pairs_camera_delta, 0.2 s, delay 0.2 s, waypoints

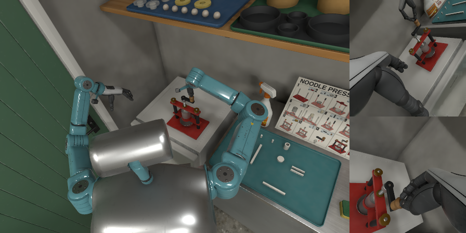R 89 -119 1064, 15 63 76, -13 -75 65, 0, tips 16 41 123, 23 55 125, 6 54 124. L -283 -68 1058, 16 64 76, -83 50 -25, 96, tips 15 12 123, 21 -106 124, 4 -106 125. Base. Camera 986, -15 -64 -76

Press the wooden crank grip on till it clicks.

R: position x=+1 y=+4 z=+5 rotation rx=+0.3 ry=-0.5 rz=+0.4 grip=+4 thumb thumb_x=+0 thumb_y=-4 thumb_z=+2 index index_x=+0 index_y=+2 index_z=+1 middle middle_x=+0 middle_y=+3 middle_z=+1 | L: position x=+0 y=+0 z=+0 rotation rx=-0.3 ry=-0.2 rz=-0.3 | base forward=+0 left=+0 turn_left=+0.0
